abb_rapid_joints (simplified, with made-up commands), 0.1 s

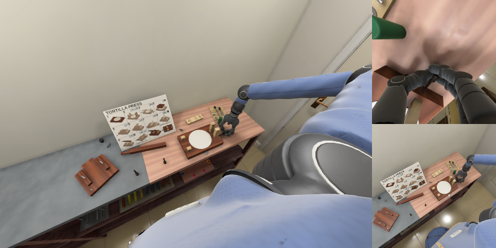R joints 93 86 -123 110 -58 -4 -93, 491 -617 911, 1 12 -99, -91 -41 -6, 0, tips 0 -13 175, 15 -3 172, -15 16 179. Torso joints 888. Base. Head -30 49. Camera 122 -50 1701, 57 -32 -75, -50 -87 0
MoveAbsJ [92.6,86.5,-122.6,110.3,-58.4,-3.9,-93.5], v10, fine, tool0;
g_MoveTo 0.0;
Set_thumb [0.0,-13.4,174.8];
Set_index [15.2,-3.5,171.9];
Set_middle [-15.2,16.3,178.6];
Set_torso [888.0];
Set_base [0.0,0.0,0.0];
Set_head [-29.8,48.7];

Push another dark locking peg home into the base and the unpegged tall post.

MoveAbsJ [92.5,86.4,-122.5,110.6,-58.4,-4.0,-93.1], v20, fine, tool0;
Set_thumb [0.0,7.9,164.5];
Set_index [15.2,-11.1,167.7];
Set_middle [-15.2,-15.4,162.7];
